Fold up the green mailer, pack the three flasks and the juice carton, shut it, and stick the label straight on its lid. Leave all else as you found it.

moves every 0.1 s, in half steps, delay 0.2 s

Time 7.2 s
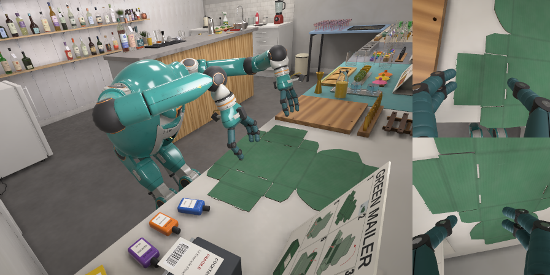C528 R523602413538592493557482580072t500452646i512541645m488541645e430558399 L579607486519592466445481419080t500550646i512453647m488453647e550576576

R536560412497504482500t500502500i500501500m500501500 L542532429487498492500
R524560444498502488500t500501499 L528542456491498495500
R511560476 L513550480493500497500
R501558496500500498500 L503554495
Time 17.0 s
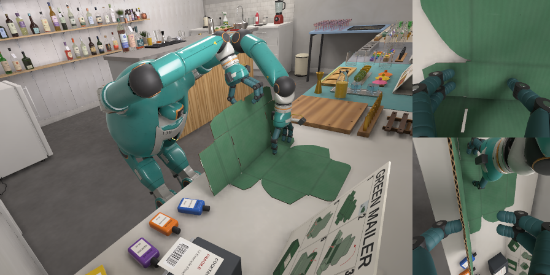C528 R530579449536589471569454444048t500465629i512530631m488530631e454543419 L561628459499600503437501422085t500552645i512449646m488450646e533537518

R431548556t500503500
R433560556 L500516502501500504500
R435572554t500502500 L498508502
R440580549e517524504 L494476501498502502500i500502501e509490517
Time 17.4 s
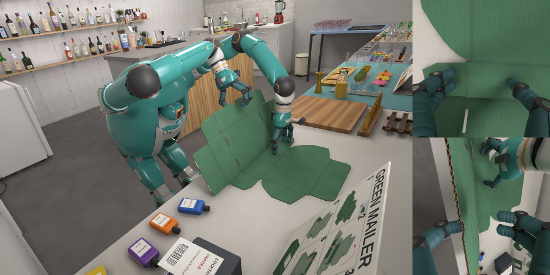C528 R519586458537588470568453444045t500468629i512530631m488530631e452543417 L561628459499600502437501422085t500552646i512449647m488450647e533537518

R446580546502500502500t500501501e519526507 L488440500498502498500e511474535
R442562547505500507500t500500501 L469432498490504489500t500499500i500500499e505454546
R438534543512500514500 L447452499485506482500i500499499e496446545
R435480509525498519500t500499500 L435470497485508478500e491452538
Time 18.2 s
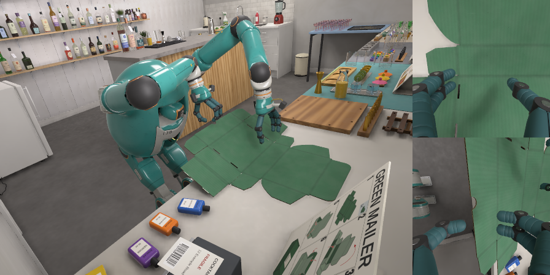C528 R491600472525596487573472438044t500469630i512530631m488530631e447550411 L547614458515598489432502427085t500552646i512450646m488450647e533523530

R501486366535500475500 L436500493490504485500e493498493
R510504361532504467500 L440512490493502491500e499514482
R515508363531504465500 L444518492495502497500e507524477
R523512365527504466500 L451524495493504493500e507524479
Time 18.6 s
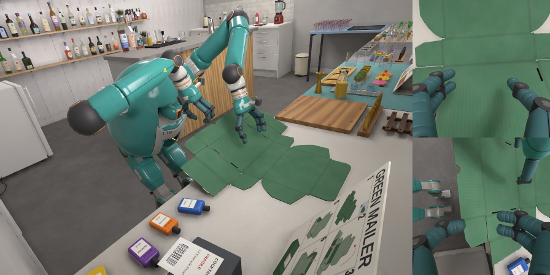C528 R486590448532593517573487433044t500468630i512530631m488530631e411559395 L532612456528593478429505430085t500552646i512450646m488450647e530519531

R534522372523504466500 L460528500486508488500e506520483
R549532392516502469500 L471530508477512483500e517530491
R562538410510502474500 L482528513472516476500e520528495
R573546429507502479500 L488530514470518474500
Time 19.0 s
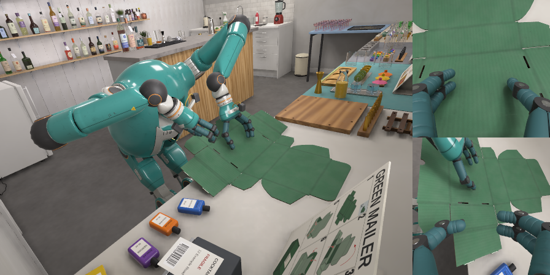C528 R492593419555576535568485428044t500468630i512530631m488530631e387566395 L521617455533589470427505432085t500552646i512450646m488450647e531524527

R578548436503502479500 L488528512468518474500
R580548440503504479500 L489528508468518472500
R582548440503504479500e569554504 L491530507470518474500
R582550440503502481500 L493528505477514479500
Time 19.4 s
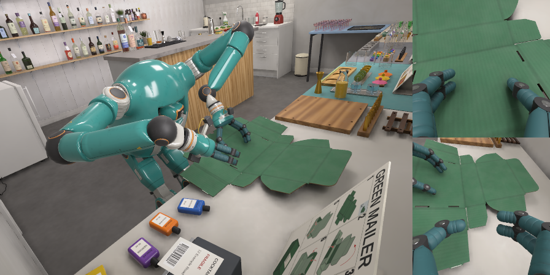C528 R507601401568562539563478426044t500468630i512530631m488530631e396578394 L518623457544573447419506441085t500552646i512450646m488450647e535531524

R581546442501502482500 L496524503484510484500
R575542447501502482500 L498514500491506491500
R570540450502502484500
R551530464502502488500
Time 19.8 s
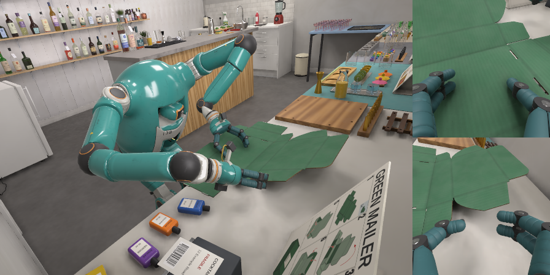C528 R527612385578549540557470424044t500468630i512530631m488530631e419592397 L516628458548552430415510449084t500551646i512450646m488449647e536543517

R526514486 Lt500502500
hold
hold
hold
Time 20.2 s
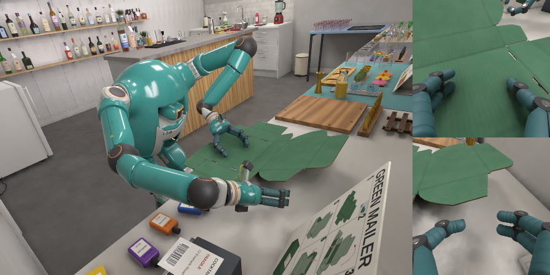C528 R536618379582542540554467423044t500468630i512530631m488530631e429595401 L516628458548551429415510449084t500550646i512450646m488449646e536543517

R518516512 Lt500503499
R534532525
R541532532 Lm500502500
R539520531 Lt500503500
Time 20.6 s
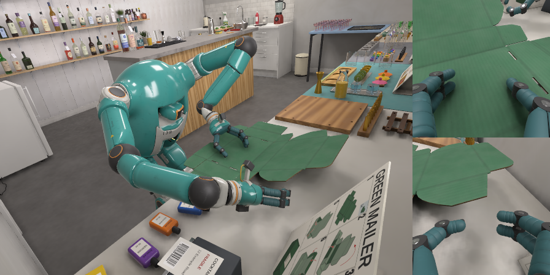C528 R537619380582542539554467423044t500468630i512530631m488530631e430595402 L516628458548551429415510449084t500550646i512450646m488449646e536543517

R534496527502502498500
R526468525506502497500e504486497
R507434519512502500500e486472486 Lm500502501
R487412522519502505500
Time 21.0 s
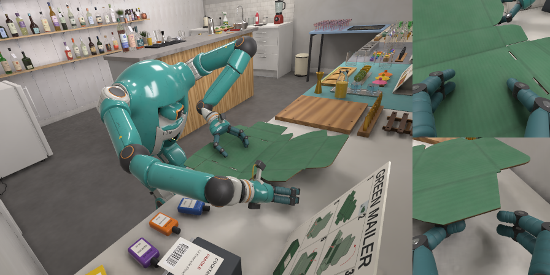C528 R546622387582541539554467422044t500468630i512530631m488530631e435598405 L516628458549551429415510449084t500551645i512450646m488449646e536543517

R477420548522496513500
R470446575521488519500 L500512500
R469474593515484522500 Lt500503500
R468494602508484525500
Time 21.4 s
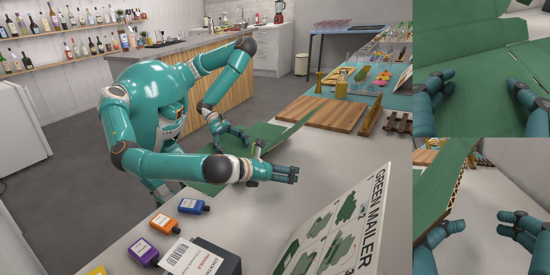C528 R544606394580540545555479419045t500468629i512530631m488530631e431591401 L516628458549551429415510449084t500551645i512450646m488449647e536543517

R462512600497484525500e480480489 Lt500504500
R455522595487482522500e480476489
R452528590481484521500e476474489
R449528582481486519500e480476491
